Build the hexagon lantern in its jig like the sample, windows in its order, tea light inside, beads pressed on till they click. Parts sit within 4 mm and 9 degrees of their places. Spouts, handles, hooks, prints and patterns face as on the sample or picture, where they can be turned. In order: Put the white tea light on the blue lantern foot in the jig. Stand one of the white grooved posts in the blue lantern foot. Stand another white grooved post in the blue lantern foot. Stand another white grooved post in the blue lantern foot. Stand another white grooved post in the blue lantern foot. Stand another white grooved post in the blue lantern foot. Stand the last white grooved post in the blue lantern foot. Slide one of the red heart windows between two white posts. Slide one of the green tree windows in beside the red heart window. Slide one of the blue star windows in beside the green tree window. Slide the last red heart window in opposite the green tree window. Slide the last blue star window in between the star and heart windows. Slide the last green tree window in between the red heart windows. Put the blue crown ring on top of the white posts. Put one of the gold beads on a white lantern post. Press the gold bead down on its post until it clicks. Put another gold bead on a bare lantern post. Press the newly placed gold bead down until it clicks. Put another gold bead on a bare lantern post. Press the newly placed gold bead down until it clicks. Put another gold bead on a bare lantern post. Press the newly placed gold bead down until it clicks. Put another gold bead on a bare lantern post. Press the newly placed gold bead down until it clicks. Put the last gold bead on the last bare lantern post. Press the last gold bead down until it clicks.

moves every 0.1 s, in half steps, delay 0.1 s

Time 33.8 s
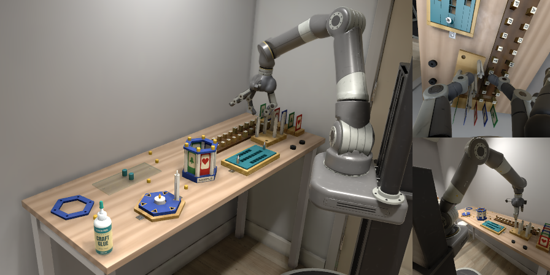C524 R568664690495600503413494549028t500473676i530625657m500524678r470623659e622553614

R500528500
R500524498
R500520500
R500512500
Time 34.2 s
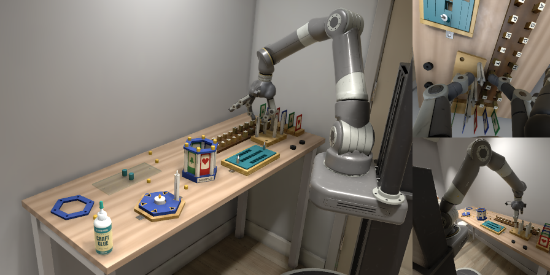C524 R568670690495600503413494549028t500473676i530625657m500524678r470623659e622555616

hold
hold
Rt500504500m500496500r500502498
Rt500510500m500495500
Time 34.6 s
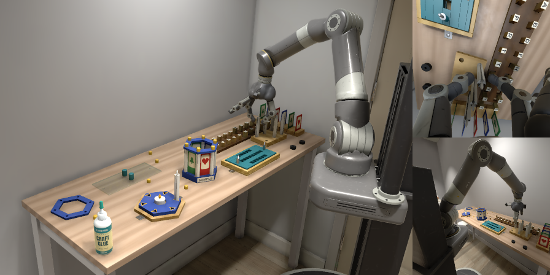C524 R568671690495600504413494549027t500473676i530625657m500524678r470623659e622555617

Rm500495500
Rt500504500m500495500
Rt500504500m500495500
Rt500504498i500499501m500492497r500502498
Rt500514494i500494505m500478490r500499501
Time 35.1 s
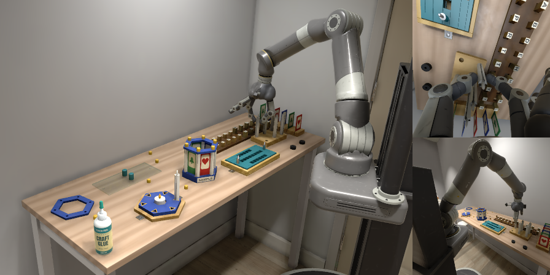C524 R568671690495600504413494549014t500481676i530625657m500519679r470622659e622555617

Rt500522489i500493506m500467482r500495504
Rt500520491i500492506m500470485r500492506
Rt500520491i500492506m500470485r500491507
Rt500520491i500492506m500469484r500492506
